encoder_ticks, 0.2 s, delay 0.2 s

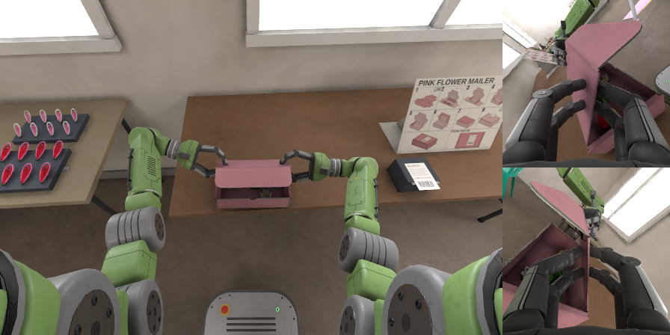R joints 21 -2 53 31 131 -129 -9, 529 -106 914, 13 99 -6, 69 -4 72, 3, tips 18 -10 144, 18 9 143, -18 8 143, -18 -9 142. L joints 15 7 54 29 125 -144 7, 527 90 916, -12 -93 -34, -71 32 -63, 3, tips 19 12 144, 18 -7 142, -18 -7 142, -18 11 144. Torso joints 670. Base. Head 0 55. Camera 106 0 1505, 57 0 -82, 0 -100 0
2283,2023,2651,2403,3535,582,1945,3,18,-10,144,18,9,143,-18,8,143,-18,-9,142,2217,2131,2657,2383,3474,411,2126,3,19,12,144,18,-7,142,-18,-7,142,-18,11,144,670,0,0,2048,2047,2674

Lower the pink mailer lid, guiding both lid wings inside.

2281,2021,2645,2403,3534,582,1934,0,18,0,140,18,-7,135,-18,-8,135,-18,8,134,2212,2127,2657,2388,3472,417,2122,0,19,-14,128,18,25,121,-18,25,121,-18,-30,113,670,0,0,2048,2047,2674
